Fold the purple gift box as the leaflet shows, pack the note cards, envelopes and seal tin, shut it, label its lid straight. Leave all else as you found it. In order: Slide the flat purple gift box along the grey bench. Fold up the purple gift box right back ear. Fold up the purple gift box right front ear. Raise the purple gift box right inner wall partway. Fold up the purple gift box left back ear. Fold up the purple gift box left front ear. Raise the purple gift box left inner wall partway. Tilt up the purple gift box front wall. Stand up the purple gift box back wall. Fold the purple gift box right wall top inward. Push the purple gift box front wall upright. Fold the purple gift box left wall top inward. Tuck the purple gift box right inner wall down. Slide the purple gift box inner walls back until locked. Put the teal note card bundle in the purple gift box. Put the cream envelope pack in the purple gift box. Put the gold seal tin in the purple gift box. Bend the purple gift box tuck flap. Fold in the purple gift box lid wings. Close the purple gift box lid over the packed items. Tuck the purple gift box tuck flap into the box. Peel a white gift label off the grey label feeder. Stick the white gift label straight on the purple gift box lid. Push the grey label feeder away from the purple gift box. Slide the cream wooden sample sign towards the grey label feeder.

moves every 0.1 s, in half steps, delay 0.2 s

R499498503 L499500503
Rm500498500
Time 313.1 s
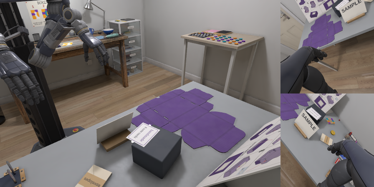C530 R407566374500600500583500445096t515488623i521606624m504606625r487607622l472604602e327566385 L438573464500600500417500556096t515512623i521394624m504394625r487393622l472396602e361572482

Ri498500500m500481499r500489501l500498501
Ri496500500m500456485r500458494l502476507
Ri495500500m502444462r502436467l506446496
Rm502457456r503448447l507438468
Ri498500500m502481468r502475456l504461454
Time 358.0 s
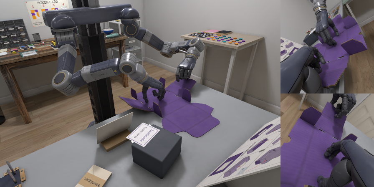C530 R510614434501600499593499537051t515514623i524581625m506578625r491541564l479540558e413585427 L548605463483595475554530578030t516484607i516423608m506456574r490460566l479461560e548588560

L456456460
L453462463t500499499
L457466468
L475454482e512468482
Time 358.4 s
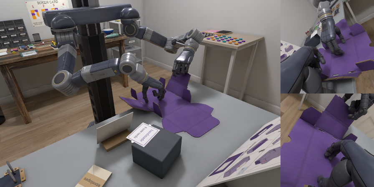C530 R510614434501600499593499537051t515514623i524581625m506578625r491541564l479540558e413585427 L541596455485596478555527579029t516484607i516423608m506456574r490460566l479461560e551583554

L497444497
L505460502
Lt500501500
hold
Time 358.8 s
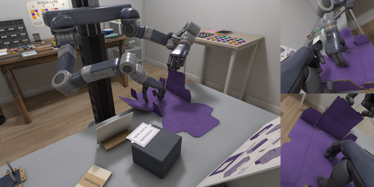C530 R510614434501600499593499537051t515514623i524581625m506578625r491541564l479540558e413585427 L536584451485596478555527579028t516483606i516423608m506456574r490460566l479461560e553576549

hold
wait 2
L502504495
hold
hold
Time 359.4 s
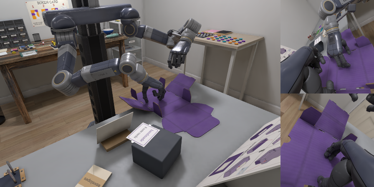C530 R510614434501600499593499537051t515514623i524581625m506578625r491541564l479540558e413585427 L536584451485596478555527579029t516483607i516423608m506456574r490460566l479461560e553576549

hold
L494508517496486502500
L485516538491474504500
L483518548487470505500
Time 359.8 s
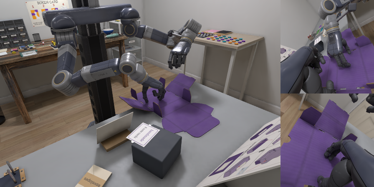C530 R510614434501600500593499537051t515514623i524581625m506578625r491541564l479540558e413585427 L536584451485596477554527580029t516483607i516423608m506456574r490460566l479461560e553578552

L482518546489470505500
L480520541489470505500e462550572
L476522536490472506500e455550566
L466532533491476506500e449554555
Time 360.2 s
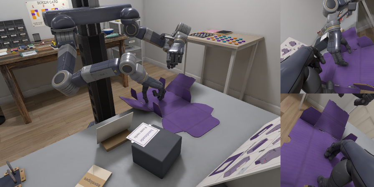C530 R510614434501600499593499537051t515514623i524581625m506578625r491541564l479540558e413585427 L533587460488594467536535587029t516483607i516423608m506456574r490460566l479461560e548587564

L453544528494484502500e440558544
L438556517496492502500e437558530
L429568505
L436574498
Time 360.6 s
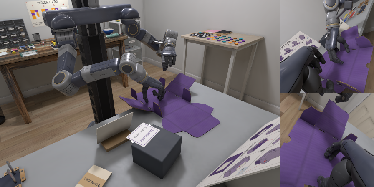C530 R510614434501600499593499537051t515514623i524581625m506578625r491541564l479540558e413585427 L524595468492590458518543589029t516483607i516423608m506456574r490460566l479461560e533602578

L449574492
L468572489
L483566485
L497550477
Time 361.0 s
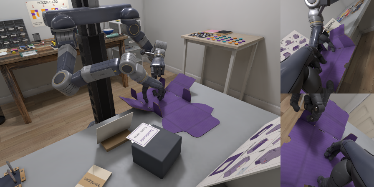C530 R510614434501600499593499537051t515514623i524581625m506579625r491541564l479540558e413585427 L511611468492590458518543588029t516483607i516423608m506456574r490460566l479461560e518613580

L508530473
L512508471
L513490473t500499500i500501500
L510476481
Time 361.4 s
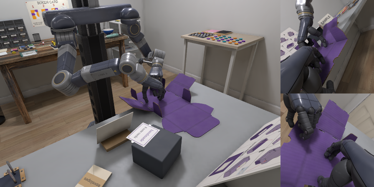C530 R510614434501600499593499537051t515514623i524581625m506579625r491541564l479540558e413585427 L510620464492590458518543589029t516483607i516423608m506456574r490460566l479461560e516614579

L508466488
L510462487t499494499i501505499m500500499r500500499l500500499
L513464484t499488497i502510496m500500497r500500497l501500497
L516466481t499481495i502515494
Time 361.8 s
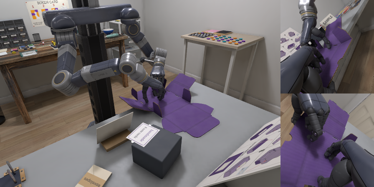C530 R510614434501600499593499537051t515514623i524581625m506579625r491541564l479540558e413585427 L512614460492590458517543589029t518484608i516424608m506456574r490460566l479461560e523612573

L521470476t499480494i502513494m500500497r500500497l501499497
L521476472t500488497i501505499m500500497r500500497l501500497
L520478475t500505501i498491505m500500502r500500502l500500502e537474479
L514470498t499509502m500500502r500500502l500501504e526476496
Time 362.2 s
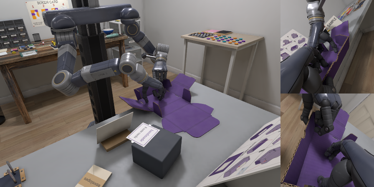C530 R510614434501600499593499537051t515514623i524581625m506578625r491541564l479540558e413585427 L516608457491590458518543589009t518471605i519439602m506456571r490460563l479460556e530608568

L511458521t497510502l500500503
L521444524t496505500m500500502r500500502l500500502
L531438513m500500502
L520460502t500498499
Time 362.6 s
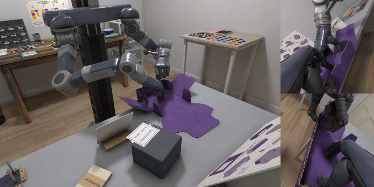C530 R510614434501600499593499537051t515514623i524581625m506579625r491541564l479540558e413585427 L518602457492590458518543589022t519480607i517429607m506456572r490460564l479461559e534605568

L506488500t501497500
Lt501497500
hold
hold
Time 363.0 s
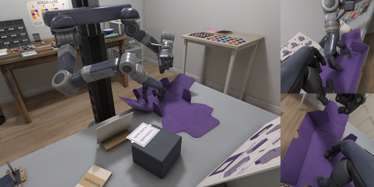C530 R510614434501600499593499537051t515514623i524581625m506579625r491541564l479540558e413585427 L522593459492590458518543589022t516479606i517429607m506456574r490460566l479461560e539600568

Lt501501504i500496506m500500504
Lt501510513i501485515m499495523
Lt500523517i504474517m499472544
Lt499530512i506472510m500448545
Lt500523505i505484503m501448528
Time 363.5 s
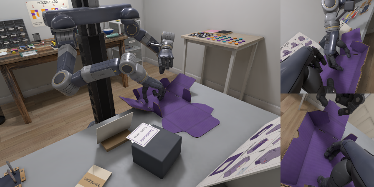C530 R510614434501600499593499537051t515514623i524581625m506579625r491541564l479540558e413585427 L522593459492590458518543589025t517480611i516423615m506457581r490460566l479461560e539600568

Lt498513499i504494499m502462508
Li502497499m501482500
Li501497499
Lt499496501i500501500m500501499
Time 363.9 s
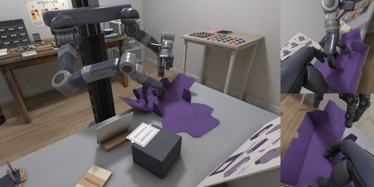C530 R510614434501600499593499537051t515514623i524581625m506579625r491541564l479540558e413585427 L522593459492590458518543589096t516511623i523397625m506399626r490460566l479461560e538600568

L510498492506506498500t500488501i500514501m500512500
L519494484513514495500t500484501i500515501m500512500
L526490479517520493500t500487500i500512500m500513500
L527488481517522493500t500488500i500511500m500512500
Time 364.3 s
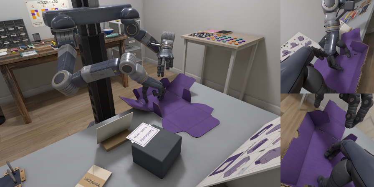C530 R510614434501600499593499537051t515514623i524581625m506579625r491541564l479540558e413585427 L523593459491591460520541589093t515507624i523399625m506399625r490460566l479461560e540598567

L527488481517520493500t500486500i500512500m500512500
L526488479516520491500t500485500i500512500m500512500
L526490479514520492500t500488500i500512500m500512500e524448458
L526492479515520494500t500491500i500512500m500512500
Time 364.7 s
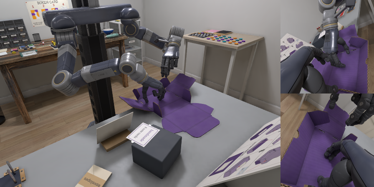C530 R510614434501600499593499537051t515514623i524581625m506579625r491541564l479540558e413585427 L529590455491596474537527589054t515487624i523418625m506417625r490460566l479461560e550584556

L524494479517520493500t500501500i500501500m500502500
L523496478517520493500t501490498i500505499m500505499r500500499l500500499
L523498478512520493500t500497500i500504500m500505500r499500500l501500500
L521502478508518493500i500505500m500505500l501500500
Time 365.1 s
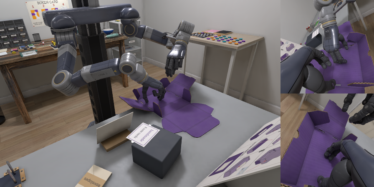C530 R510614434501600499593499537051t515514623i524581625m506579625r491541564l479540558e413585427 L534588452493599485550516585034t515478624i523429625m506428625r490460566l479461560e553576548

L522504480501516493500t500499501i500503501m500504501r500500501l500500501
L522506480498514494500t501488497i500505498m500505498r500500499l500500499
L522510480493514494500t499500500i500501500m500501500r500500499l500500499
L520512479493514494500t499501500r500500501l501500500
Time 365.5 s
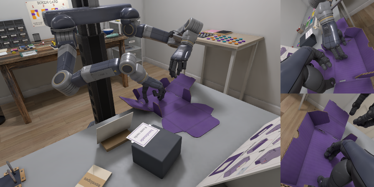C530 R510614434501600499593499537051t516514623i524581625m506579625r491541564l479540558e413585427 L539588447497600492562508578027t515474624i523433626m506432625r490460566l479461560e553570539

L519514477493514494500r500500501l500500501
L519516477493514494500
L519516477493514494500
L519516477493514494500e496492480
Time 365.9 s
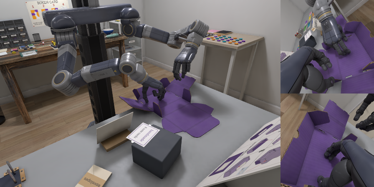C530 R510614434501600499593499537051t516514623i524581625m506579625r491541564l479540558e413585427 L544591443500599488571509570023t515472624i523434625m506434625r490460566l479461560e552570535

L519516477493514494500
L520516479493514494500
L513512484
hold
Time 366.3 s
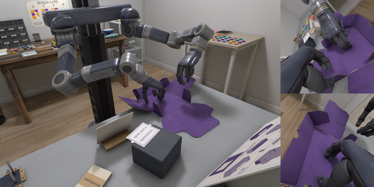C530 R510614434501600499593499537051t516514623i524581625m506579625r491541564l479540558e413585427 L549594438503598482579509560024t515472624i523434625m506433625r490460566l479461560e551568529

L501500497500500500500
hold
L499502498t500499500i500502500m500501500
L501520493t501498500
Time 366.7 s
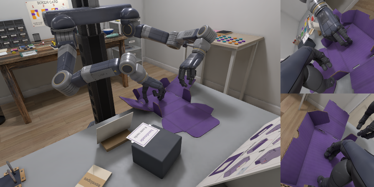C530 R510614434501600499593499537051t516514623i524581625m506579625r491541564l479540558e413585427 L550595436503598480581509558024t515472624i523434625m506433625r490460566l478461560e550568528

L502544484500502500500t500499500i500501500
L502548484t500496500i500505500m500505500
L502536488i500505500
L501522493t500496500i500506500m500505500
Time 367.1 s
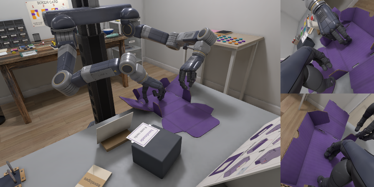C530 R510614434501600499593499537051t516514623i524581625m506579625r491541564l479540558e413585427 L550601434503598480581509557021t515471624i523435625m506434625r490460566l479461560e549571526

L500514496t500496500i500506500m500505500
L499510498i500506500m500505500
Lt500497500i500506500m500505500
Lt500496500i500506500m500505500
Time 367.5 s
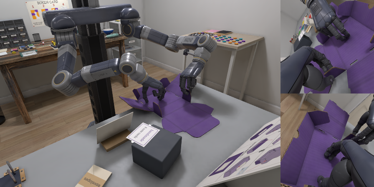C530 R510614434501600499593499537051t516514623i524581625m506579625r491541564l479540558e413585427 L550605433503598480581509558010t515466624i524443626m506441625r490460566l479461560e548572525

Lm500505500
Lt500496500m500505500
Lt500497499i499504498m500501499l500500499
L496500506493500494500t501492497i498506498m500502498r500500498l500500498
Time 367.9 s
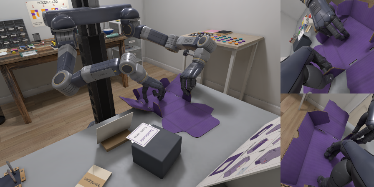C530 R510614434501600499593499537051t516514623i524581625m506579625r491541564l479540558e413585427 L550606433503598480581509558001t515464624i524448626m506447626r490460566l479461560e548572525

L489496515481502486500t501486495i498508497m499504497r500500497l501500497e513524553
L484494524475502480500t502486495i498508497
L481496527471502477500t502486495i498509496m499505497r500500497l501499497
L476500527472500475500m500505498r500500497
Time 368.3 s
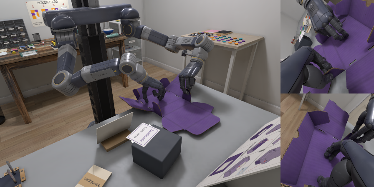C530 R510614434501600500593499537051t516514623i524581625m506579625r491541564l479540558e413585427 L550605434508596474582509557000t515462624i524449626m506448625r490460564l478461558e549575531

L474502526476498473500l501499498
L472506522478494472500r500500497l500500498
L472510520480490472500
L471514518483488474500r500499497l500500498e485532547
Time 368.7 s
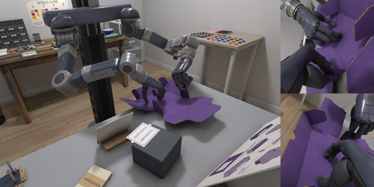C530 R510614434501600500593499538050t515514623i524580625m506578625r491541564l479540558e413585427 L546604440526586455583504556000t515462624i524449626m506449624r490460561l479460555e549585546

L471520518488486481500
L472528516494484490500t506486495r500499498l500499498
L475534512499482498500
L480536510500484504500
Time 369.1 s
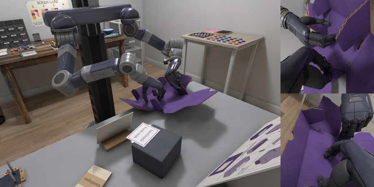C530 R510614434501600500593499538050t515514623i524580625m506578625r491541564l479540558e413585427 L541605443545572447577497563000t511462624i524449625m506449625r490459558l479460553e546592556

L485538510499486507500t509486496i498509497r500499499l500499499
L490534506500490506500
hold
Lt509485495r499499499
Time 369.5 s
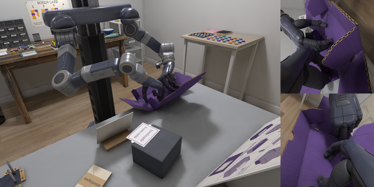C530 R509614434501600499593499538050t515514623i524580625m506579625r491541564l479540558e413585427 L537609446551570451569500572000t511462623i524449626m506449625r490459557l478459552e540599559

hold
hold
L498514496506492500500t510485495i496509496r500499500
L497510499510480498500
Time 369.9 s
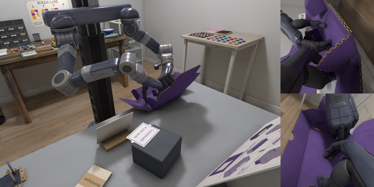C530 R509614434501600499593499538050t515514623i524580625m506579625r491541564l479540558e413585427 L537610447552570451567501574000t512463624i525450626m506449624r490458556l478458551e539600559

L497508499510474498500
L497504499507474497500
L497508503502484499500
L496514506497496503500
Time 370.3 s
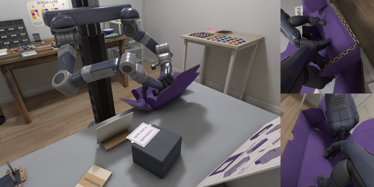C530 R509614434501600500593499538050t515514623i524580625m506579625r491541564l479540558e413585427 L537610447560571463556496583000t514463624i523451625m506449625r490457556l478458551e538601554

L495520509496502506500
L494520507497502508500
L495518504498502505500t509484494i498507497
hold
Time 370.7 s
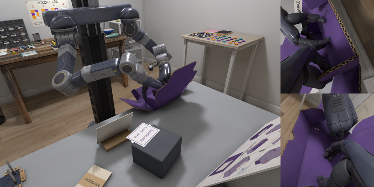C530 R509614434501600500593499538050t515514623i524580625m506579625r491541564l479540558e413585427 L537612448560571463553499585000t514462624i523451625m506448625r490457556l478458551e536604556

hold
R501502497500500500500
hold
Rl500500501 Lt508485495i499505499m499506497
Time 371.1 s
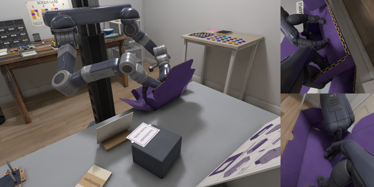C530 R509614434501600500593499538050t515514623i524580625m506579625r491541564l479540558e413585427 L536612449559571461554502584000t515462624i523452625m506448625r490457556l478458551e535605558

hold
hold
R498500501
hold
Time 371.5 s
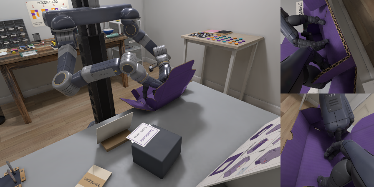C530 R510613434501600499593500538050t515515624i524580625m506579625r491541564l478540559e413585427 L536612448559571461554502584000t515462624i523453625m506448625r490457556l478458551e535605558

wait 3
Rt500499500i500501500m500501500r500500501 Li499503499
Rt500497500i500502500m500502500
Rt500496500i500503500m500503500r500500502
Rl500499501
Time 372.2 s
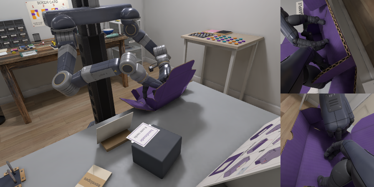C530 R510613434501600500593499538051t515514624i524580625m506580626r491540565l478540559e413585427 L536612448559571461554502584000t515462624i523453625m506448625r490457556l478458551e535605559

R500500500t500497500
Rt500499500
R494492500m500501500
R487480501502500499500t500499500i500501500m500502500
R483460500503502497500t500491500i500510500m500510500 L497512497502490506500
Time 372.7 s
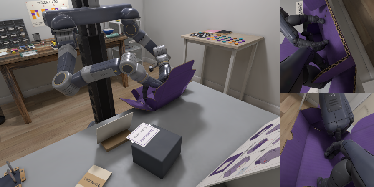C530 R509613434501600500593499538057t515511624i524582625m506582625r491540566l478539560e413585427 L536612448559571461554502584000t515462624i523453625m506448625r490457556l478458551e535605559

R482438499503504492500t500490500 L494512491503478507500
R479428496504506488500t500492500 L491512489503472507500
R475428493507506484500 L492512486504470509500t507484494i500501499m500507496
R475428493508508482500e469494493 L493514488504474509500
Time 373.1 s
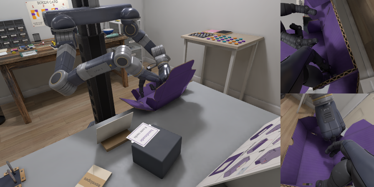C530 R506601433507600502593493535075t515502624i524592625m506592626r491540566l478539560e409583426 L536612447561573469542503591000t514462624i523453625m506448625r490457556l478458551e533607554

R475428493507508480500e467494494 L494514491504480505500
R483448496505506485500 L496514495503488503500
R493480499 Li500499501
hold
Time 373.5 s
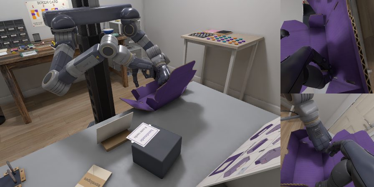C530 R502586432520598506593479529076t515501624i524592625m506592625r491540566l478539560e403582425 L535613446562575480528503596000t514462624i523454624m507447625r490457556l478458551e532607547

hold
hold
hold
hold
R499500498
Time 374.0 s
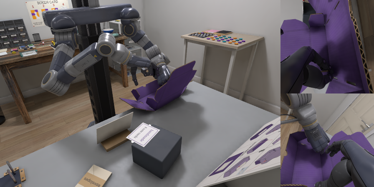C530 R502586432520598506593479529076t515501624i524592625m506592625r491540566l478539560e403582425 L535613446562576480528503596000t514462624i522453624m507447625r490457556l478458551e532607547

hold
hold
R502504495498494501500t500502500i500496500m500499500
R504508488494486502500t500511500i500488500m500490500
R503510486493482505500t500513500i500486500m500488500
